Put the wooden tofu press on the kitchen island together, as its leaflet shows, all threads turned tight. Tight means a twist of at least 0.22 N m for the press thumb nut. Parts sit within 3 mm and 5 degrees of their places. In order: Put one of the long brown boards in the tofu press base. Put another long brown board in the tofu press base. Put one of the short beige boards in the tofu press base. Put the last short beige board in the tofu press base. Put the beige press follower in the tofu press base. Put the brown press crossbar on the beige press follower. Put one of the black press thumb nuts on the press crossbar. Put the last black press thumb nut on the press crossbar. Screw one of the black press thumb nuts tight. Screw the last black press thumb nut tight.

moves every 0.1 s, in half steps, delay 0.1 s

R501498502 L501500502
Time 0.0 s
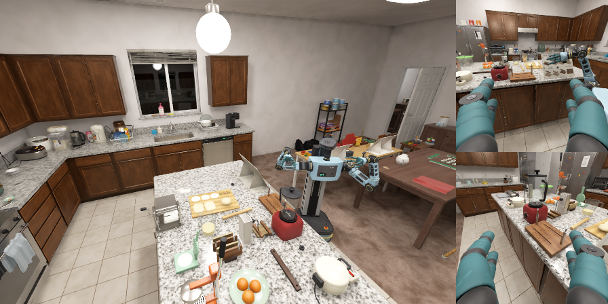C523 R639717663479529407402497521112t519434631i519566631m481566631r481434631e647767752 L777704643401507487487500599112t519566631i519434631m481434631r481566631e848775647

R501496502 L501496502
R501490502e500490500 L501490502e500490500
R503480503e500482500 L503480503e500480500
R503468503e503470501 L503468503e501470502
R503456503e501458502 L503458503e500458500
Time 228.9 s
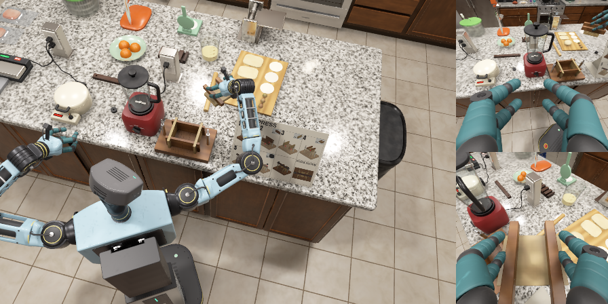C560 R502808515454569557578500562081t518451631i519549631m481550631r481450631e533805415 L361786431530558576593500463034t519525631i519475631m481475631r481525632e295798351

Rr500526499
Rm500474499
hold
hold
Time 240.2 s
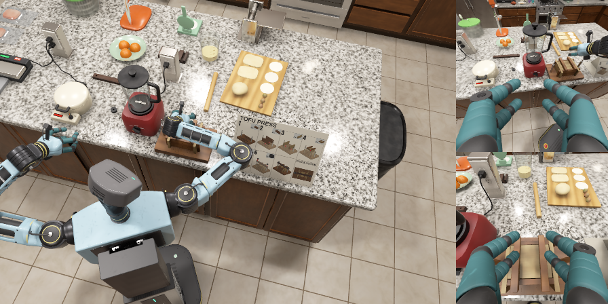C560 R464837494518568571597501475038t518474631i519528632m481528632r481472632e524808426 L362785431532558575592500461034t519525631i519475631m481475631r481525632e294797352

Rt500501500i500498500m500498500r500502500 B505523466
Rt500498500 B506527458
Ri500504501m500504501r500496501 B507531451
B508535445
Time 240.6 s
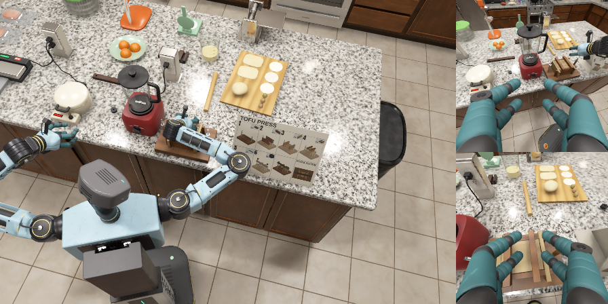C560 R470837487526568569593500464031t518476631i519524631m481523631r481476631e522808415 L361785437540558571587500452034t519525631i519475631m481475631r481525632e285797364

B509539440
B510543434
B511546429
B512548425
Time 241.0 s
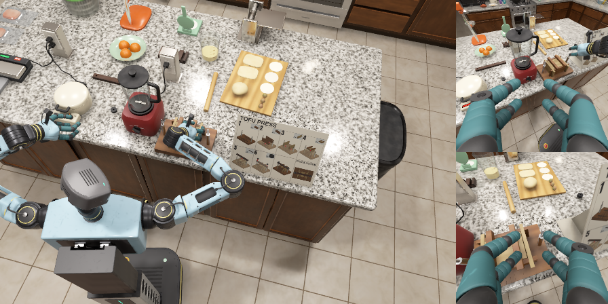C560 R478837475538568563585501448034t518475631i519525631m481525631r481475631e516808395 L361785446552558563577500436034t519525631i519475631m481475631r481525632e274797388

B512550422
B513551420
B513553418
B514553416
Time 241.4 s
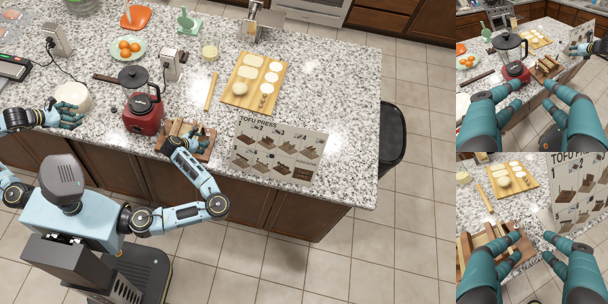C560 R484837458552568552570501429034t518475631i519525631m481525631r481475631e503808371 L364785457566557549560500420034t519525631i519475631m481475631r481525632e266797420

B514554416
B514553417
B513552418
B513551420
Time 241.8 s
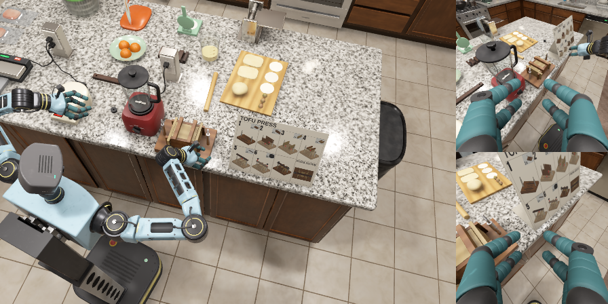C560 R486837439563568537550500414034t518475631i519525631m481525631r481475631e483808350 L370785468576557531538500407034t519525631i519475631m481475631r481525632e266797457

B512550423
B511547426
B511544430
B510542435
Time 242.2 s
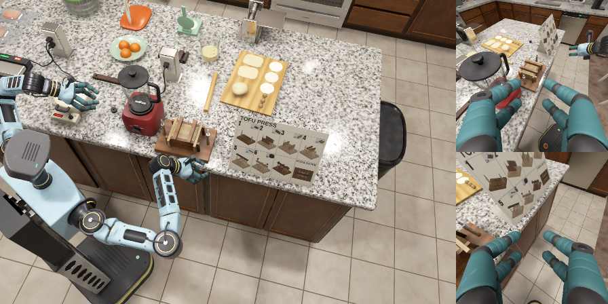C560 R484837421570568522529500404034t518475631i519525631m481525631r481475631e460808335 L377785476581557512515500401034t519525631i519475631m481475631r481525632e274797490

B509538441
B508534447
B507530454
B505526460
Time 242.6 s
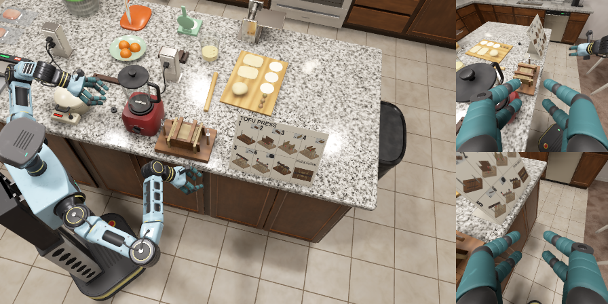C560 R480837409573568509512500401034t518475631i519525631m481525631r481475631e441808328 L384785482582557498498500400034t519525631i519475631m481475631r481525632e285797513

B504521467
B503516475
B502511483
B501506491
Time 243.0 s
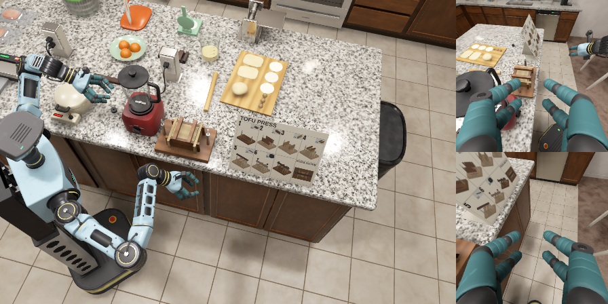C560 R477837403573568503503500400034t518475631i519525631m481525631r481475631e429808325 L388785484581557491489500401034t519525631i519475631m481475631r481525632e294797526

hold
hold
hold
hold
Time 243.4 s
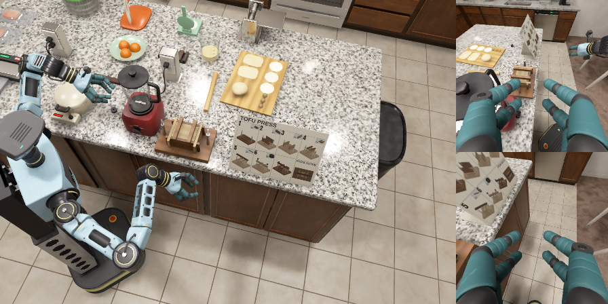C560 R477837402573568502502500400034t518475631i519525631m481525631r481475631e427808325 L389785483581558490488500401034t519525631i519475631m481475631r481525632e295797528

hold
L486508510501500506500t500506500i500494500m500494500r500506500
L476518523503502511500t500508500i500492500m500491500r500508500
L463528536504502517500
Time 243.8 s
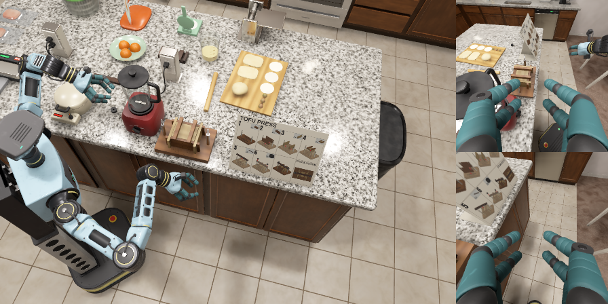C560 R477837402573568502502500400034t518475631i519525631m481525631r481475631e427808325 L388786484580559490488500401039t519528631i519473631m481473631r481527632e295798528

L453536548503502521500
L442546558505504527500
L434554567506504532500
L427560575506504535500
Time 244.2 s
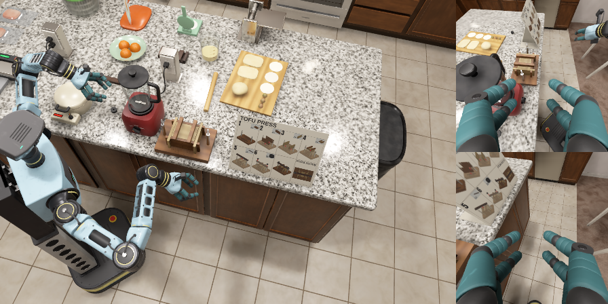C560 R477837402573568502502500400034t518475631i519525631m481525631r481475631e427808325 L381793493573568490486501401049t519533631i519468631m481467631r481533631e288800527

L424564580507504538500
L426568583507506538500
L428570587509506539500
L436574590507504538500
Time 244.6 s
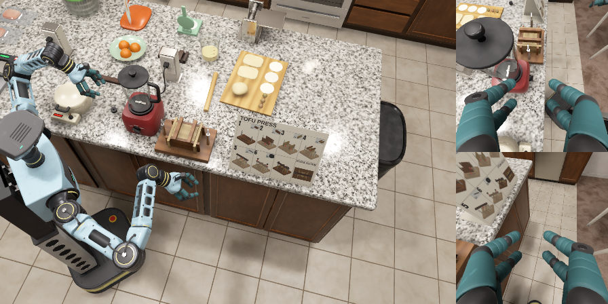C560 R477837402573568502502500400034t518475631i519525631m481525631r481475631e427808325 L369804506557581491483501401049t519533631i519467631m481467631r481533631e278804524

L443576594508504536500
L453580598508502533500
L459582599507502530500
L468584600506502528500
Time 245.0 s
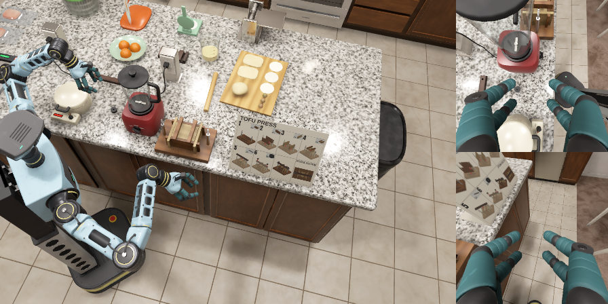C560 R477837402573568502502500400034t518475631i519525631m481525631r481475631e427808325 L359817522541591493480501402049t519533631i519467631m481467631r481533631e272806521

L474586602507502526500
L480586603507502523500
L486586605508502521500
L493588604506502520500
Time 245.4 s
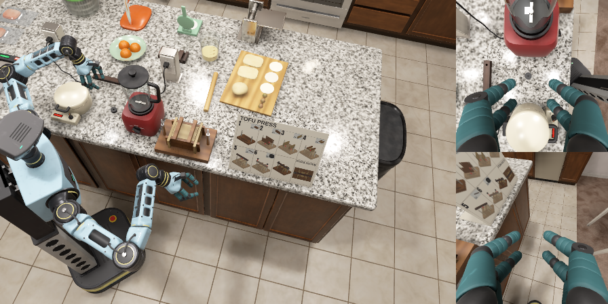C560 R477837402573568502502500400034t518475631i519525631m481525631r481475631e427808325 L355831539527596494478500402050t519533631i519467631m481467631r481533631e272807521

L498588605507502519500
L502588603505502518500
L503588604507502516500
L506588603507502516500e563514523
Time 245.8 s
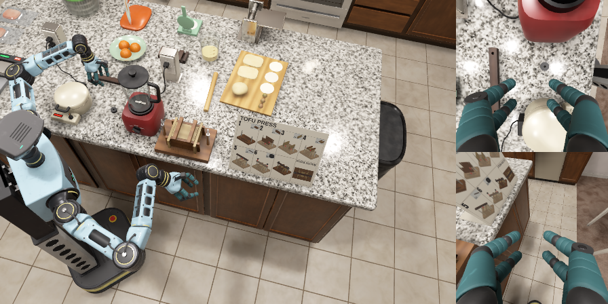C560 R477837402573568502502500400034t518475631i519525631m481525631r481475631e427808325 L355846556517598495477499403050t519533631i519467631m481467631r481533631e278809524

L508586604508502514500e571514523
L507584601508500514500e577516520
L507580597506500513500e584516517
L507572587506502513500e587518512
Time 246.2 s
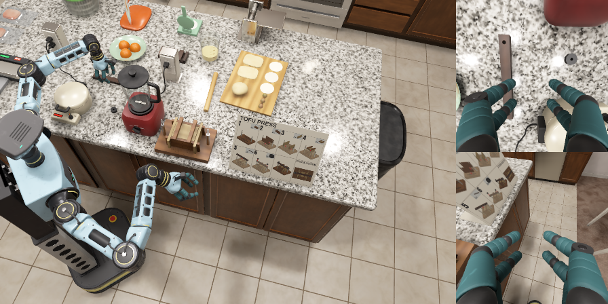C560 R477837402573568502502500400034t518475631i519525631m481525631r481475631e427808325 L356860573509600497476499403050t519533631i519467631m481467631r481533631e289812528

L506564577507502511500
L506552565508502510500
L505544553507500507500
L505532541506500506500
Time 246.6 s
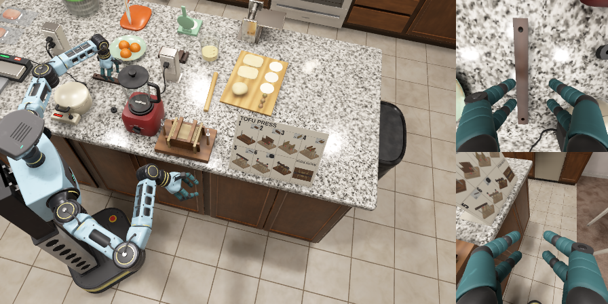C560 R477837402573568502502500400034t518475631i519525631m481525631r481475631e427808325 L356871586503600498475499403050t519533631i519467631m481467631r481533631e303815529

L503522528
L502512515
hold
hold
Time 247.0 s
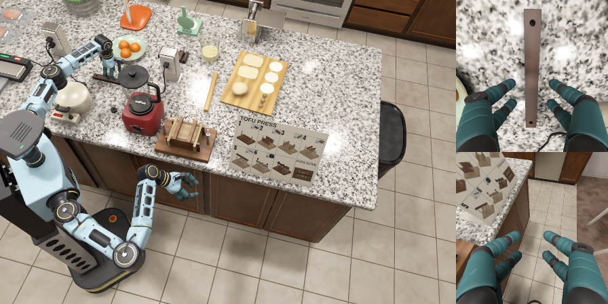C560 R477837402573568502502500400034t518475631i519525631m481525631r481475631e427808325 L357875591500600499475499403050t519533631i519467631m481467631r481533631e312816529

hold
hold
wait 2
L497516498
L494534498502502501500
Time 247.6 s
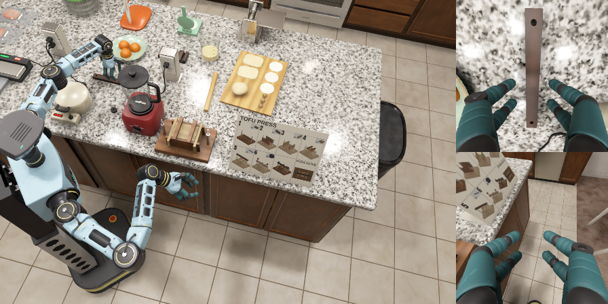C560 R477837402573568502502500400034t518475631i519525631m481525631r481475631e427808325 L357875591500600500475500403050t519533631i519467631m481467631r481533631e312816529

L493552500
L494560498
L495556497
L495546497
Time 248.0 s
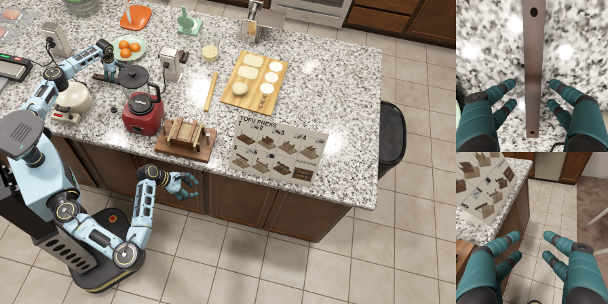C560 R477837402573568502502500400034t518475631i519525631m481525631r481475631e427808325 L356883592500600500474500403050t519533631i519467631m481467631r481533631e313819529

L497528498
hold
hold
Lt500494500i500506500m500506500r500494500
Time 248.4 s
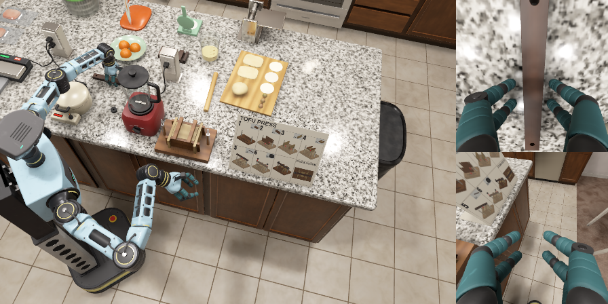C560 R477837402573568502502500400034t518475631i519525631m481525631r481475631e427808325 L356888592500600500474500403050t519533631i519467631m481467631r481533631e314821528

Lt500488500i500512500m500512500r500488500
Lt500488500i500512500m500512500r500487500
Lt500497500i500502500m500503499r500497499
Lt500493498i500512497m500512496r500488496
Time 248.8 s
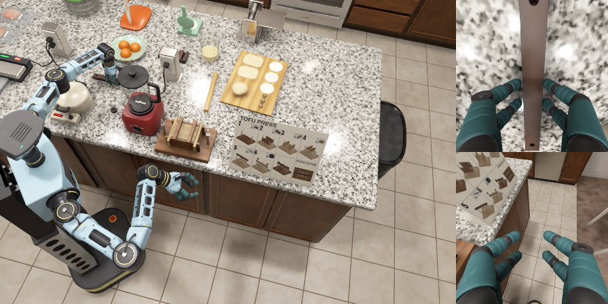C560 R477837402573568502502500400034t518475631i519525631m481525631r481475631e427808325 L356888592500600500474500403029t519522631i519477631m481477631r481523632e314821528

Lt500482493i500528488m500528488r500472488
Lt500472487i500540477m500540478r500460477
Li500539477m500539478r500461477
hold
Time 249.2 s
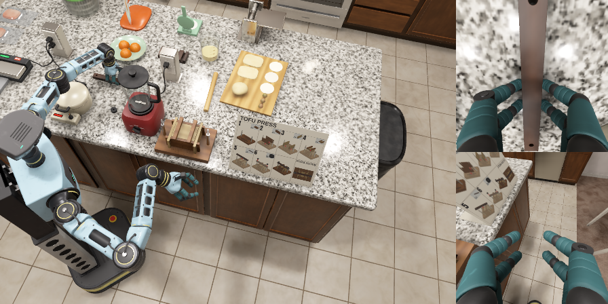C560 R477837402573568502502500400034t518475631i519525631m481525631r481475631e427808325 L356888592500600500474500403023t519520630i519480630m481480630r481520630e314821528

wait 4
L499496497
L499490497
L498474496
L498456496
L498436496
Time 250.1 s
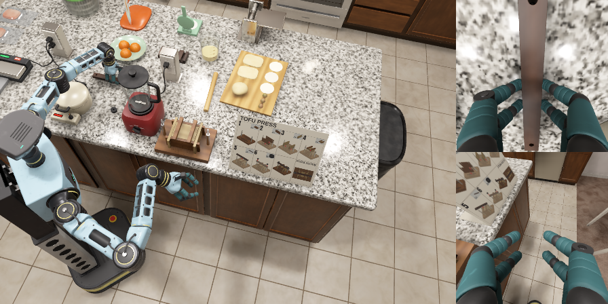C560 R477837402573568502502500400034t518475631i519525631m481525631r481475631e427808325 L356886592500600500474500403023t519520630i519480630m481480630r481520630e314821528

L498428496
L499444497
L498468496
hold
